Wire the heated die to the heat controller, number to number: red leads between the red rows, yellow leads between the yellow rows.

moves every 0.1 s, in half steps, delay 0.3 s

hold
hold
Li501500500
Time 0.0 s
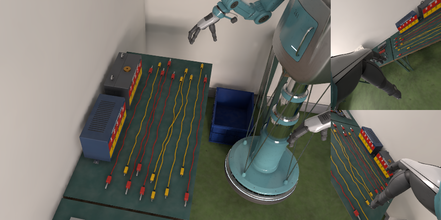C548 R551742578500600500401500483096t515488623i524605624m506606625e624729622 L623723415500600500599500517096t515512623i524395624m506394625e703712440

Li502500500m501500500
Lm502500500
hold
hold
Li501500500
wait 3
Ri501500500
Ri502500500m501500500
Rm502500500
Rm502500500
hold
Ri501500500
hold
hold
B503502498
B510505493
B519510487
B528516481
B536521476
B544524471
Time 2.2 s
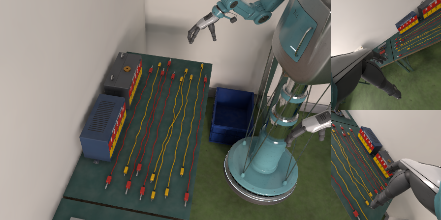C548 R549741578500600500401500485096t515488623i524605624m506606625e623729621 L619723414499600500599501515096t515512623i524395624m506394625e700712439

B550526466
B554528463
B556530462
B557531462
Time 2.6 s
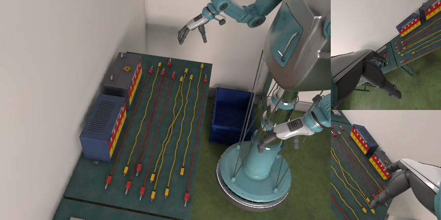C548 R536742575500600500400500493096t515488623i524605624m506606625e615729614 L592723406500600500600500507096t515512623i524395624m506394625e678712426

B557530462
B554528463
B550526466
B545524469
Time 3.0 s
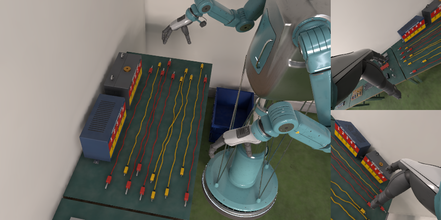C548 R517742574500600500400500504096t515488623i524605624m506606625e600729603 L552723400500600500600500496096t515512623i524395624m506394625e641712409

B539521474
B531517479
B522512485
B512507491
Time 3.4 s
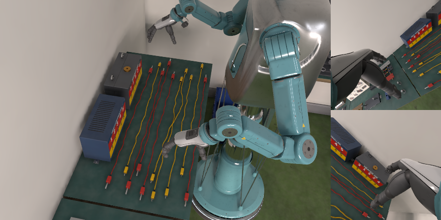C548 R500742575500600500401500515096t515488623i524605624m506606625e585729595 L518723398500600500599500485096t515512623i524395624m506394625e605712398

hold
hold
hold
hold
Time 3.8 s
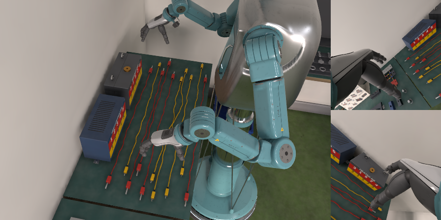C548 R493742576500600500402500519096t515488623i524605624m506606625e578729591 L504723398500600500598500481096t515512623i524395624m506394625e588712394

hold
R500502500 L500502500
R502508499e499510498 L502508499e502508499
R500522500e498524496 L500522500e501518497
